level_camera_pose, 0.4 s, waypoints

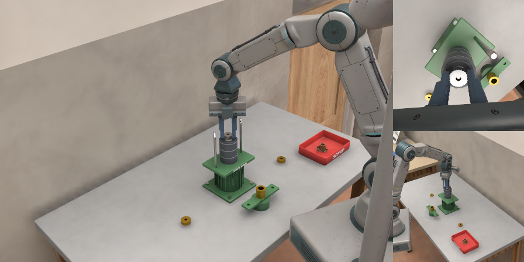R 58 730 1201, 0 100 0, 100 0 -7, 25. Camera 1719, -3 51 86, 100 6 0
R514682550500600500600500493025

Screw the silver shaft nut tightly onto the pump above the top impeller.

R514682550500600500552500415000
